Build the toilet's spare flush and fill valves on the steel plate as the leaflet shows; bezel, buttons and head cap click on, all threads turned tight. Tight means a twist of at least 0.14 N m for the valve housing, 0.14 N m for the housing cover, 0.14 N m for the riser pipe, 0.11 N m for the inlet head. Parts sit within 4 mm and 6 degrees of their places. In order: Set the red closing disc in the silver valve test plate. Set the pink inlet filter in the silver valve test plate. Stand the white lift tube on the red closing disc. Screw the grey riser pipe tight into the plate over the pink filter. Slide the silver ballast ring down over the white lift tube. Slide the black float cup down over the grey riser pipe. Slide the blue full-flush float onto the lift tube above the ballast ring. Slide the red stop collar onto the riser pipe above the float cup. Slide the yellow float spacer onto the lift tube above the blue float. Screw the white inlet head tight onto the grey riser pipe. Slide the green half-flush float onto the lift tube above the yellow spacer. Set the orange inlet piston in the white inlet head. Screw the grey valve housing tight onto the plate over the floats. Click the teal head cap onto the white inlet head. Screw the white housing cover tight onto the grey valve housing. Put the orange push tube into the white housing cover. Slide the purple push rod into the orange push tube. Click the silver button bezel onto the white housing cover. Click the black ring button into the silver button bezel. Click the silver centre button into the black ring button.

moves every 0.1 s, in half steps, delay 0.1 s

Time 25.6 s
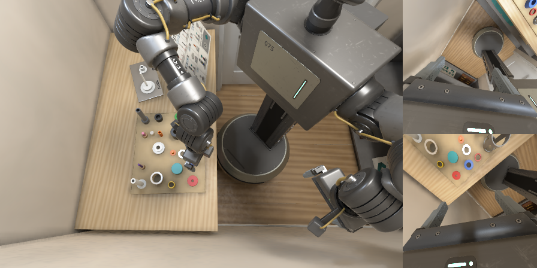C571 R488683295501600501547498588110e461588345 L565645257508599507458497591110e623557246

hold
hold
hold
hold
hold
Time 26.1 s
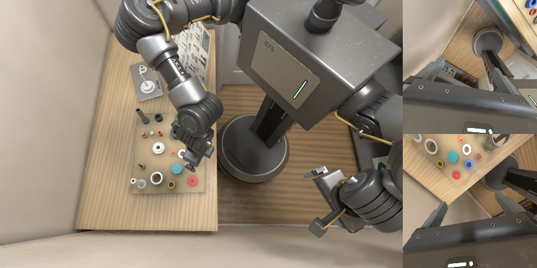C571 R488683295501600501547498588110e461588345 L565645257508599507457497590110e624558246

E499500
E485500
E459500
E425500
E393500
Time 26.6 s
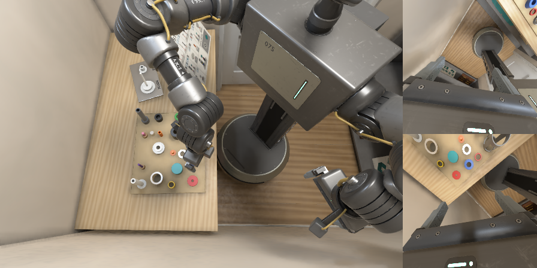C571 R488683295501600501547498588110e461588345 L566645256508599507457497590110e624557246

E371500
E362500
E367500
E386500
E417500
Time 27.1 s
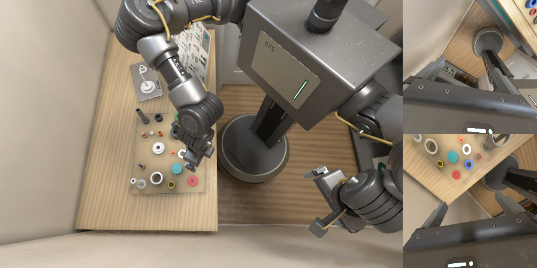C571 R488683295501600501547498588110e461588345 L566645256508599507457497590110e624557246

E452500
hold
hold
hold
hold
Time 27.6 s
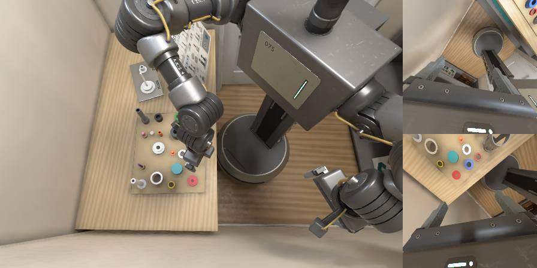C571 R488683295501600501547498588110e461588345 L566645256508599507457497590110e624557246

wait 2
R496518498500500500460
R492540494498504498460
R486572486494518492460
R479596479490534486469
R479608475484546482500
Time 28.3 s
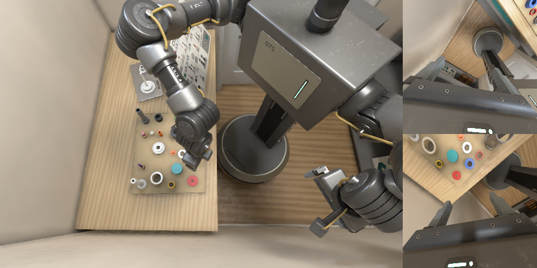C571 R487691293503600500551499586080e458595343 L566645257508599507457497590110e624557246

R477610473479556479500
R477608473475562479500
R477608473472566481500
R475608471470564485500
R475606471470558489500e477616539
